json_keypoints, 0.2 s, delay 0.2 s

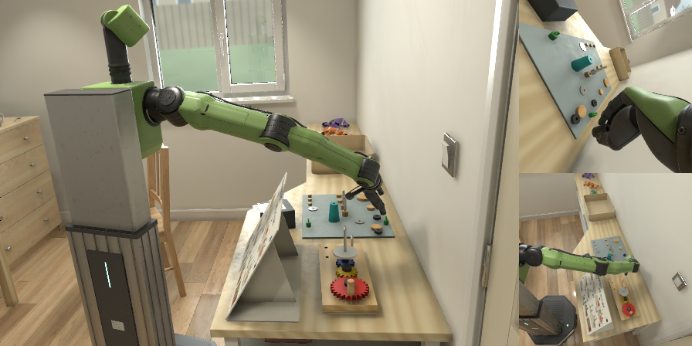R 279 -769 132, 27 -46 -85, 90 44 5, 11, tips 15 32 124, 23 58 125, 6 59 125, -10 44 56. Base. Camera -1111 -880 737, 88 34 -32, 34 -94 -6
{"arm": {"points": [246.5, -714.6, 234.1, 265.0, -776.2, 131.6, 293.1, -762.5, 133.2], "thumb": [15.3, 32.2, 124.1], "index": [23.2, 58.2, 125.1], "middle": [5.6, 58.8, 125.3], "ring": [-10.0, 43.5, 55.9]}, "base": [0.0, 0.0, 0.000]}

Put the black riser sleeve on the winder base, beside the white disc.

{"arm": {"points": [177.2, -701.3, 246.2, 198.1, -743.0, 135.2, 213.3, -730.0, 135.0], "thumb": [16.4, 51.9, 117.2], "index": [21.8, 50.2, 121.9], "middle": [5.2, 47.9, 120.2], "ring": [-10.0, 43.6, 56.0]}}
